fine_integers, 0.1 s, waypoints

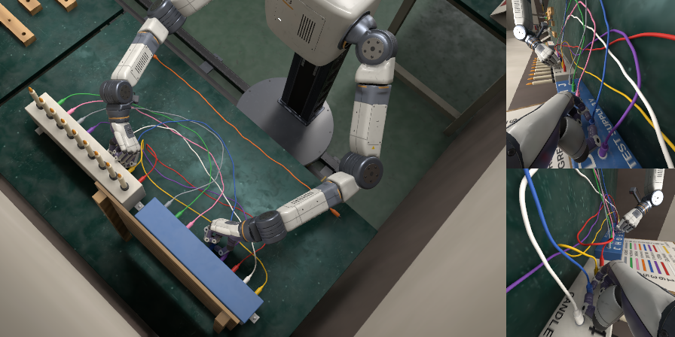R 730 -147 48, 75 3 -66, -9 99 -6, 1, tips 20 35 105, 18 58 108, 7 45 63, -10 43 56, -22 42 51. L 718 240 49, 75 3 -66, 7 99 12, 4, tips 20 -34 106, 18 -60 108, 7 -46 62, -10 -43 56, -22 -42 51. Base. Camera 933 435 1490, -31 -18 -93, -68 73 9
73039,-14667,4761,-1360,22878,-160,116,2042,3514,10533,1839,5765,10760,662,4494,6271,-979,4291,5578,-2194,4157,5083,71846,23985,4917,1445,22896,1002,384,2024,-3369,10568,1840,-5955,10827,657,-4551,6243,-1004,-4325,5578,-2176,-4153,5110,0,0,0

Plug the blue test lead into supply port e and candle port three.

73924,-14849,4554,-1239,22904,-220,0,2011,5315,9551,2228,4135,9772,662,4366,6423,-986,4248,5579,-2088,3978,5258,71634,23982,4582,1159,23068,1119,312,2044,-3453,10560,1816,-5968,10793,659,-4559,6244,-1019,-4354,5554,-2105,-4066,5212,-1,4,11
